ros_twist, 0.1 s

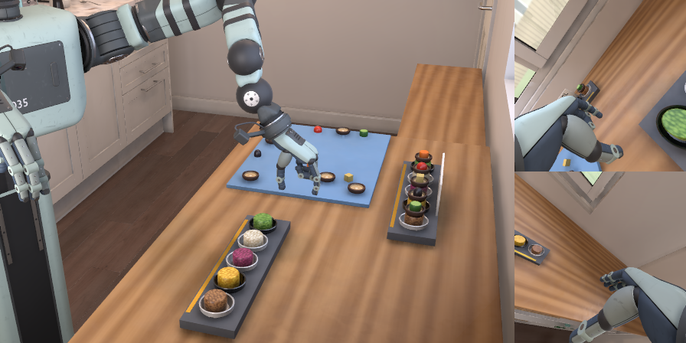R 511 -235 285, 0 0 -100, 100 0 0, 81, tips 13 -10 103, 18 89 104, 3 90 105, -11 90 102. L 547 301 78, -1 0 -100, -91 -40 1, 36, tips 12 -6 105, 13 -72 105, 5 -37 62, -8 -33 55. Base. Camera 1221 -558 639, -61 66 -43, 74 67 0

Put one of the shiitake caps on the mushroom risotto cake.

right_twist: {linear: {x: 0.000, y: 0.000, z: 0.000}, angular: {x: 0.00, y: 0.00, z: 0.00}}
right_gripper: {position: 0.081}
right_thumb: {thumb_x: 0.000, thumb_y: 0.000, thumb_z: 0.000}
right_index: {index_x: 0.000, index_y: 0.000, index_z: 0.000}
right_middle: {middle_x: 0.000, middle_y: 0.000, middle_z: 0.000}
right_ring: {ring_x: 0.000, ring_y: 0.000, ring_z: 0.000}
left_twist: {linear: {x: 0.032, y: 0.229, z: 0.000}, angular: {x: 0.02, y: -0.02, z: 0.08}}
left_gripper: {position: 0.036}
left_thumb: {thumb_x: 0.000, thumb_y: 0.000, thumb_z: 0.000}
left_index: {index_x: 0.000, index_y: 0.000, index_z: 0.000}
left_middle: {middle_x: 0.000, middle_y: 0.000, middle_z: 0.000}
left_ring: {ring_x: 0.000, ring_y: 0.000, ring_z: 0.000}
cmd_vel: {linear: {x: 0.000, y: 0.000}, angular: {z: 0.00}}
